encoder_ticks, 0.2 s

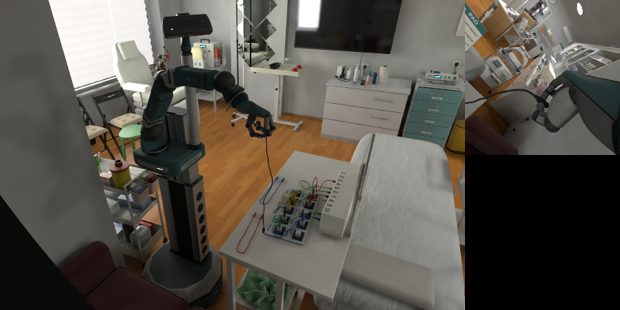R joints -76 27 60 39 -19, 231 685 1458, 27 26 -93, -3 96 26, 2, tips 19 35 106, 19 57 107, 6 45 62. Torso joints 796. Base. Camera 1069 1051 1915, -75 -44 -49, -49 87 -3
1187,2351,2727,2495,1827,2,19,35,106,19,57,107,6,45,62,796,0,0,2048

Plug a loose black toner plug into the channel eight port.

1201,2349,2732,2494,1826,0,20,40,103,20,53,105,6,45,62,796,0,0,2066
